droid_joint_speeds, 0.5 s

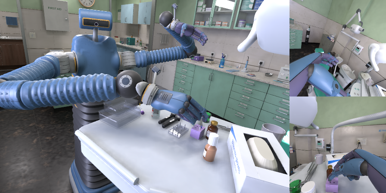R joints 89 36 -76 88 -123 31 -103, 935 -15 64, 28 75 -61, 93 -5 36, 7, tips 17 26 144, 15 63 143, 7 33 76, -9 33 67. L joints 116 68 -70 134 59 -100 149, 582 317 282, 83 -37 -42, -36 -93 10, 116, tips 15 27 139, 23 -111 142, 6 -111 142, -11 -112 137. Torso joints 366. Camera 1226 -436 306, -75 55 -36, 56 82 8

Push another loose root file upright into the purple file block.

[0.05, 0.15, 0.11, 0.39, -0.41, 0.45, 0.59, 0.95, 0.000, 0.000, 0.000, 0.000, -0.005, -0.002, -0.001, -0.002, 0.002, 0.000, -0.002, 0.004, 0.00, 0.00, 0.00, 0.00, 0.00, 0.00, 0.00, 0.00, 0.000, 0.000, 0.000, 0.000, 0.000, 0.000, 0.000, 0.000, 0.000, 0.000, 0.000, 0.000, 0.001]
